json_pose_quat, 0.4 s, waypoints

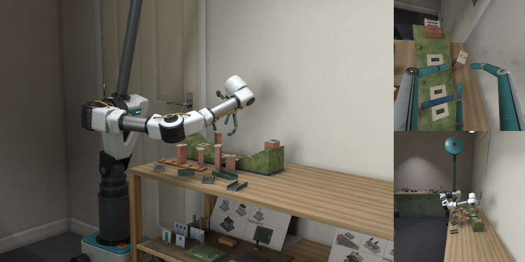R 430 307 951, -50 44 -75, 65 76 0, 63, tips 0 -38 200, 33 19 200, -33 19 200. Camera 1770 -1703 1390, -59 79 -18, 80 60 0
{"arm": {"position": [0.430, 0.307, 0.951], "rotation": [0.334, -0.323, -0.877, -0.125], "gripper": 0.063, "thumb": [0.000, -0.038, 0.200], "index": [0.033, 0.019, 0.200], "middle": [-0.033, 0.019, 0.200]}}

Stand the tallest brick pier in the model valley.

{"arm": {"position": [0.400, 0.335, 0.924], "rotation": [0.338, -0.295, -0.886, -0.115], "gripper": 0.064}}
